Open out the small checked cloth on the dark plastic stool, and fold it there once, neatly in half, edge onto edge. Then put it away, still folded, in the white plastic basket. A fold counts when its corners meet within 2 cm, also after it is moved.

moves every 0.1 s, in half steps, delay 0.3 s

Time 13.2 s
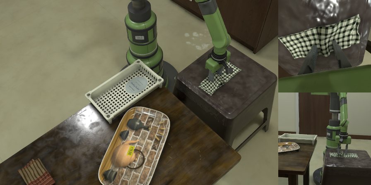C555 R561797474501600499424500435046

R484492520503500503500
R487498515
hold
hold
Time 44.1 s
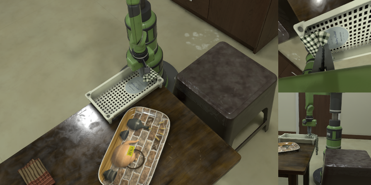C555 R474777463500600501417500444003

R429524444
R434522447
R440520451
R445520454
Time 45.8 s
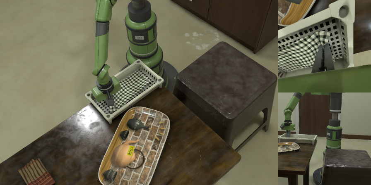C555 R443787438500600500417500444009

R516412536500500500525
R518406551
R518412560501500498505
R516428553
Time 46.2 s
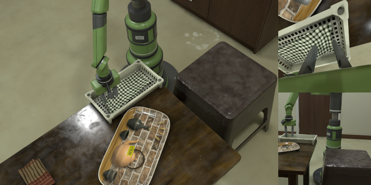C555 R444773442500600500417499444057

R511450539
R508474523
R503492509502500501500
hold
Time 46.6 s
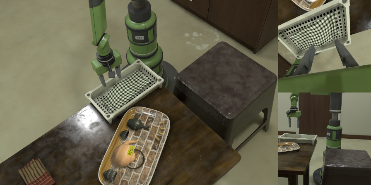C555 R447758452500600499417500444062

hold
hold
hold
hold
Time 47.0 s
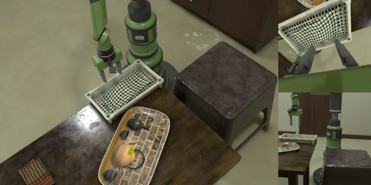C555 R448757453500600500417500444062

hold
hold
hold
hold
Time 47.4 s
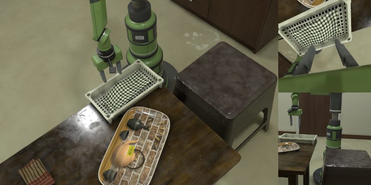C555 R448757453500600500417500444062

hold
hold
hold
hold
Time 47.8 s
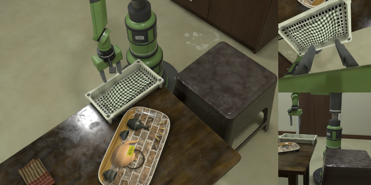C555 R448757453500600500417500444062

done
